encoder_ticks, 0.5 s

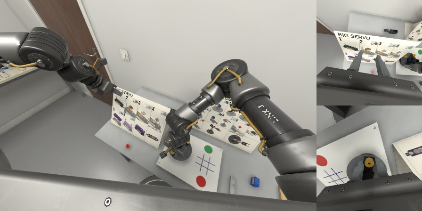R joints 91 -4 -129 121 -54 -18 -119, 322 -61 89, 0 1 -100, 53 85 1, 35. L joints 116 53 -106 130 -63 -7 -42, 508 256 356, 43 -25 -87, -50 -87 0, 40. Torso joints 836. Base. Head 5 50. Camera 127 7 727, 64 6 -77, 9 -100 0
3084,2005,578,3430,1433,1838,690,35,3365,2648,842,3527,1326,1965,1565,40,836,0,0,2048,2106,2617

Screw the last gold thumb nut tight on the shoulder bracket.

3092,2000,568,3428,1447,1844,410,0,3364,2647,841,3526,1327,1964,1564,40,836,0,0,2048,2106,2617
